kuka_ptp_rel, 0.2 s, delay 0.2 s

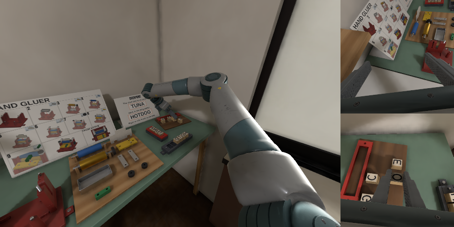R joints 116 39 -125 78 -99 102 126, 681 -518 75, -7 -64 -76, -99 11 -1, 27. L joints 101 63 -54 87 -65 92 -24, 611 372 324, 42 -61 -67, -86 -50 -7, 128. Torso joints 458. Base. Head -38 25. Camera 128 -56 435, 71 -55 -43, -61 -79 0

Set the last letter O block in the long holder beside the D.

R: PTP_REL {A1 3.26, A2 1.38, A3 0.80, A4 8.23, A5 2.30, A6 2.31, A7 3.77}
R: GRIP(0.0)
L: PTP_REL {A1 0.05, A2 -0.05, A3 0.00, A4 -0.07, A5 -0.01, A6 0.05, A7 0.00}
